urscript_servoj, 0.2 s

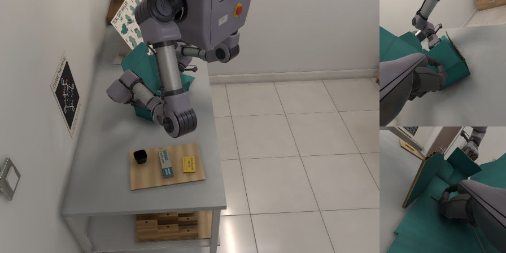R joints -6 -5 81 54 -92 -108, 262 -48 -16, -9 40 -91, -18 90 41, 0, tips 32 79 93, 26 110 121, 5 40 64, -11 38 59, -27 37 54. L joints -38 18 133 47 -74 -63, 199 218 110, 1 -1 -100, -32 95 -1, 0, tips 32 -78 95, 26 -109 122, 5 -40 64, -11 -37 59, -27 -36 54. Torso joints 703. Base. Camera -653 885 1110, 45 -53 -72, -77 -64 -2
servoj([-0.1005, -0.0921, 1.4059, 0.9400, -1.6026, -1.8889]) # right
rq_move(255) # right
set_thumb([0.032, 0.079, 0.093]) # right
set_index([0.026, 0.110, 0.121]) # right
set_middle([0.005, 0.040, 0.064]) # right
set_ring([-0.011, 0.038, 0.059]) # right
set_little([-0.027, 0.037, 0.054]) # right
servoj([-0.6711, 0.3190, 2.3211, 0.8199, -1.2897, -1.1018]) # left
rq_move(255) # left
set_thumb([0.032, -0.078, 0.095]) # left
set_index([0.026, -0.109, 0.122]) # left
set_middle([0.005, -0.040, 0.064]) # left
set_ring([-0.011, -0.037, 0.059]) # left
set_little([-0.027, -0.036, 0.054]) # left
set_torso([0.703])
set_base([0.000, 0.000, 0.0000])

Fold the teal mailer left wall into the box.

servoj([-0.1009, -0.1000, 1.3875, 0.9180, -1.5816, -1.9076]) # right
set_thumb([0.032, 0.071, 0.101]) # right
set_index([0.025, 0.104, 0.123]) # right
set_middle([0.005, 0.041, 0.064]) # right
servoj([-0.6254, 0.1644, 2.3452, 0.6671, -1.4499, -1.1265]) # left
set_thumb([0.033, -0.078, 0.095]) # left
set_index([0.026, -0.111, 0.121]) # left
